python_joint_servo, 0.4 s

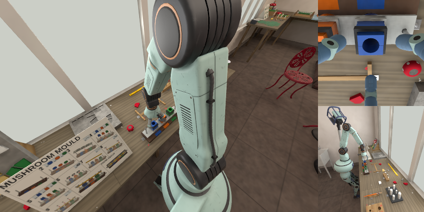R joints 14 11 137 5 25 -77, 306 -78 125, 1 1 -100, 53 85 1, 70, tips 0 -43 146, 37 21 147, -38 22 147. Torso joints 298. Base. Camera 24 155 725, 44 -45 -78, -72 -70 0
arm.servo_j([0.250, 0.199, 2.392, 0.086, 0.441, -1.338])
arm.gripper.move(0.070)
arm.move_thumb(0.000, -0.043, 0.146)
arm.move_index(0.037, 0.021, 0.147)
arm.move_middle(-0.038, 0.022, 0.147)
torso.move(0.298)
base.move(0.000, 0.000, 0.000)

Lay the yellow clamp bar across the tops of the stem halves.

arm.servo_j([0.251, 0.138, 2.381, 0.075, 0.515, -1.326])
arm.gripper.move(0.071)
